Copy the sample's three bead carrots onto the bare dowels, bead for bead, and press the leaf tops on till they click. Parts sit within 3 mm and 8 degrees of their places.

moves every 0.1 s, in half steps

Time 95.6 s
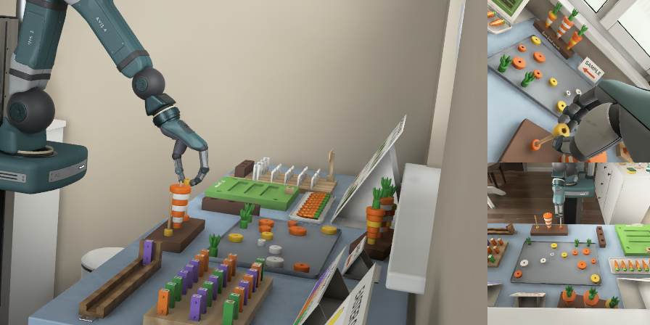C510 R476595713500600500594500465015t515532624i524563625m507562625e386484743

R499508498
R500508500
R500508500
R500508500
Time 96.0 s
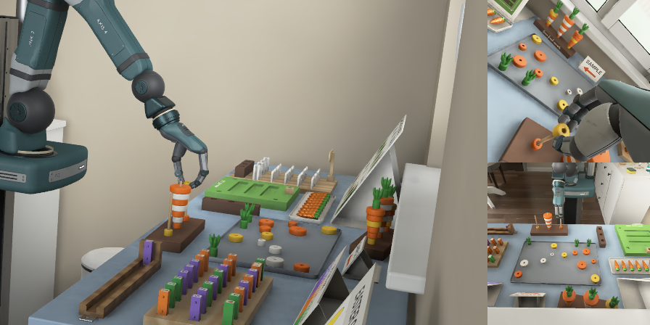C510 R476596713500600500594500465015t515532624i524563625m507562625e387484742

hold
hold
hold
R500516500
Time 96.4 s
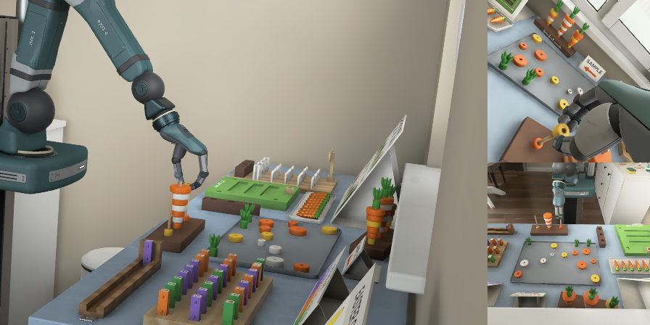C510 R476597712500600500594500465015t515532624i524563625m507562625e388484742

R500536500
R500554500
R500560500
R500552500
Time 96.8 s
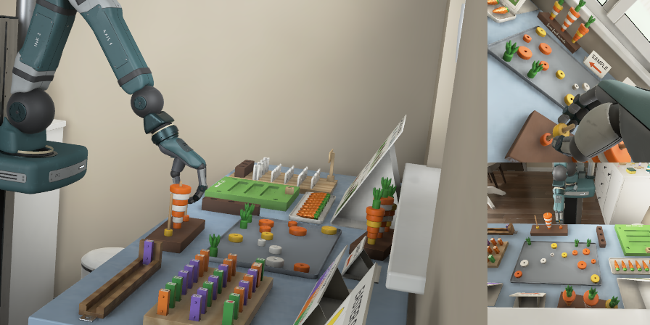C510 R476607713500600500594500465015t515532624i524563625m507562625e395486739

R500538500
R498520501
hold
hold
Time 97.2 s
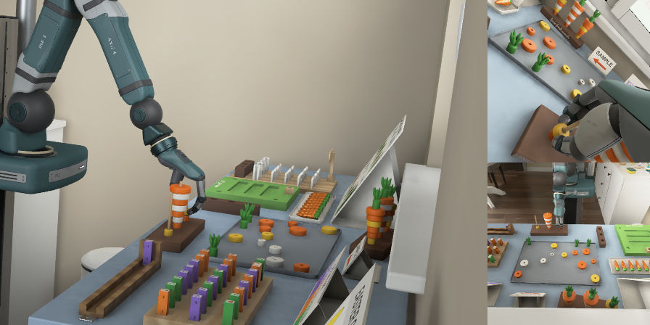C510 R476612713500600500594500465015t515532624i524563625m507562625e400488737

hold
R499502498t501505499i500497500m499497499
R499504498t501500500i500499500m500499500
Rt500498500i500502500m500502500
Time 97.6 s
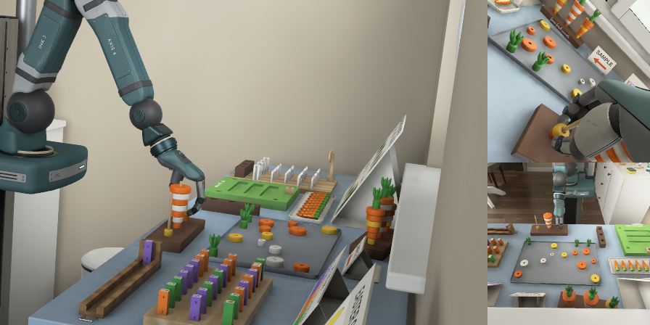C510 R476612712500600500594500465017t516530624i524563626m506562625e400488737

R500496500t500496500i500504500m501504500
R500474500t499495500i500506500m500507500
R500448500
R500418500
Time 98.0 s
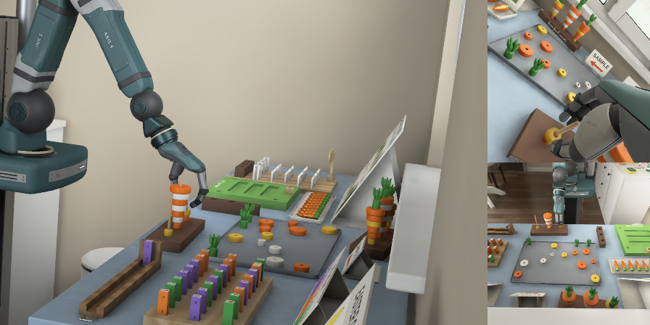C510 R476605713500600500594500465028t515526624i524569625m507568625e396486739

R505402502
R533418513500494500500
R563450529500488500500
R588488539501484502500
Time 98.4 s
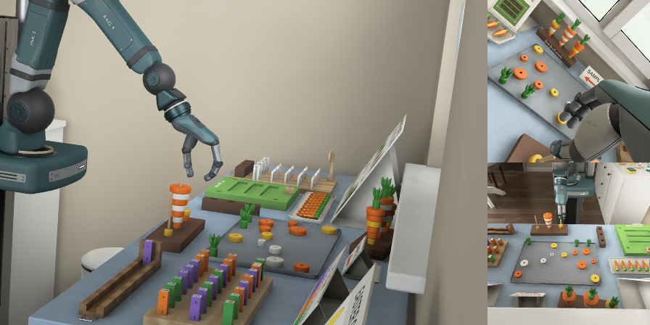C510 R482591715500600500595500469029t515525624i524569625m507569625e388484742

R597512546500484500500
R602526548500484500500
R603530550499484498500
R603532550499486498500
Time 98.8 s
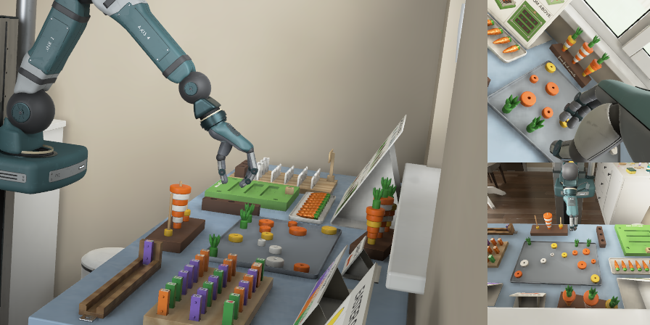C510 R506596725499600500598501482029t515525624i524569625m507569625e405489740

R603532550501488497500
R603530550501488497500
R601530549499488498500
R601532549499490498500
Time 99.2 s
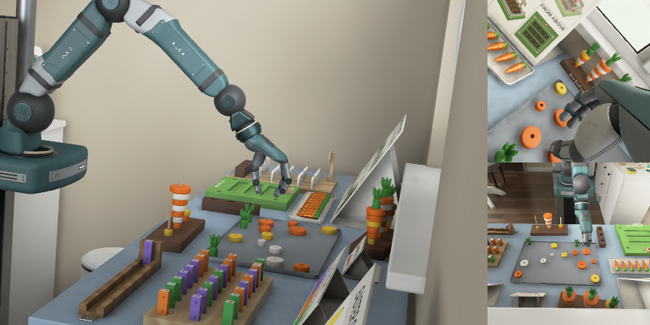C510 R526602734499600500600501490029t515525624i524569625m507569625e423498741

R597534546501492497500
R577532537501494497500
R551528527499496498500
R527516513
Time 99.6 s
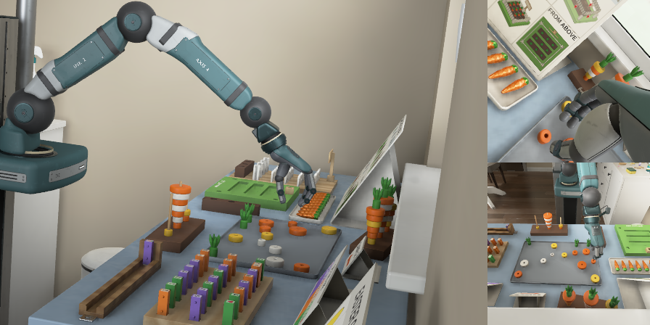C510 R541608741499600500600501494029t515525624i524569625m507569625e436509743

R508508505499498498500
R501500502
hold
hold
hold
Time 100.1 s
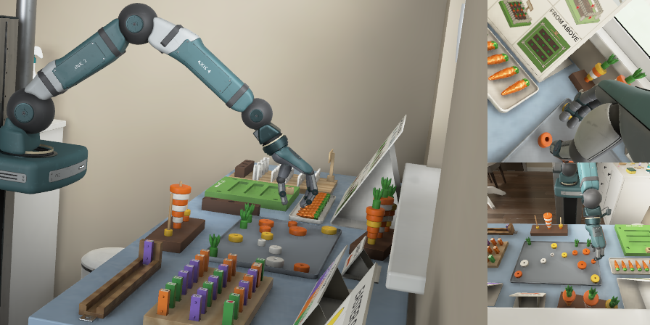C510 R541608741500600500600500495029t515525624i524569625m507569625e437510743

R500518500
R502536499
R502550499
R500548500
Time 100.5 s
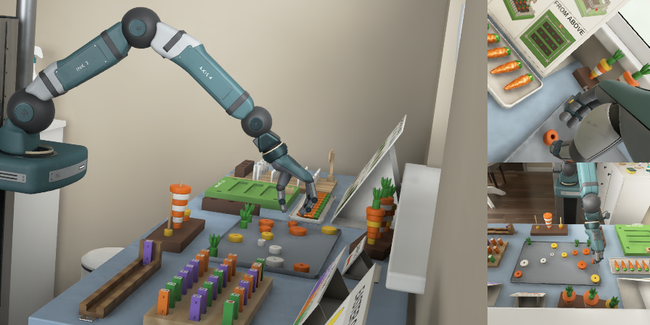C510 R542614741500600500600500495029t515525624i524569625m507569625e439513743

R500542500
R500530500
hold
R499504498
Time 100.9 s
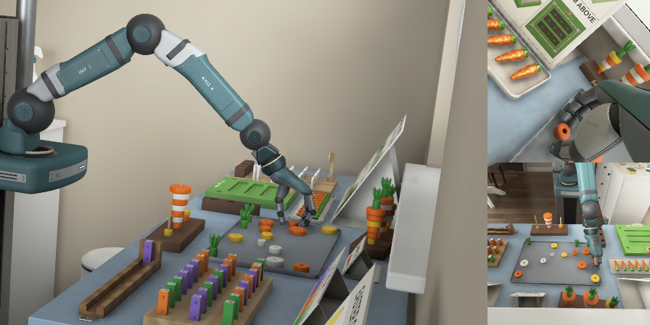C510 R542621741500600500600500495029t515525624i524569625m507569625e442516743

R500500500
R500500500
Rt500506500i500495500m500495500
hold
Ri500494500m500495500
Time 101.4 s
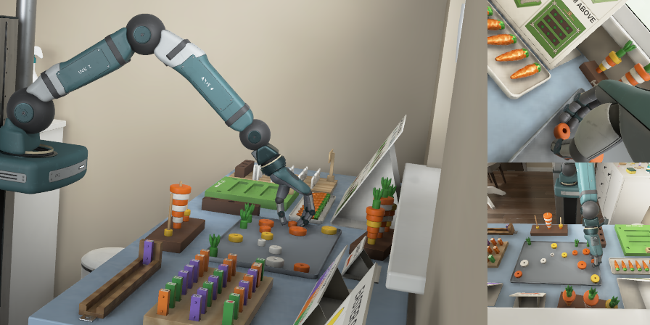C510 R541621741500600500600500495024t515527624i524567626m507567625e442516743

Rt500504500i500494500m500495500
Rt500502500i500497500m500498500
Rt501504499i499498499m500498499
Rt501510497i499497498m500497498
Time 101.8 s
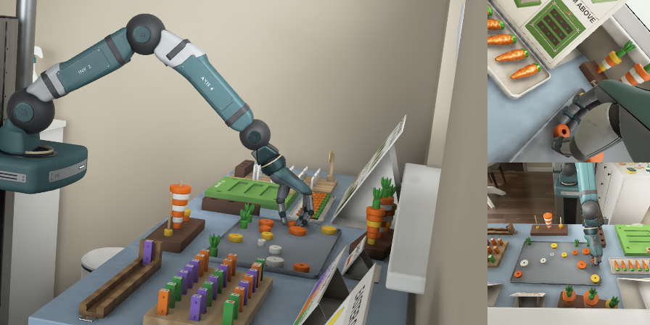C510 R542621741500600500600500495017t515530625i524562626m507563626e442516743

Rt501513496i499495498m499495497
hold
Ri499493499m500494498
Ri499493498
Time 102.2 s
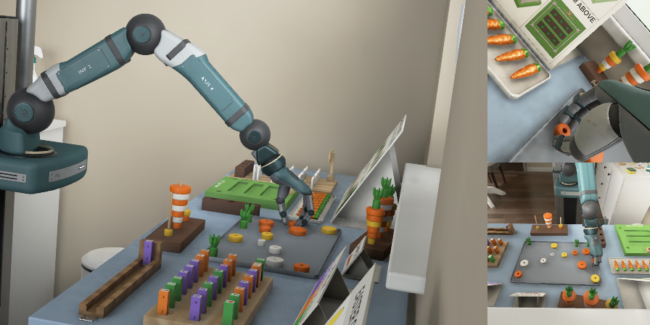C510 R542621741500600500600500495015t516532624i524563625m506563625e442516743

hold
hold
R490484491500502500500
R478468481500504500500
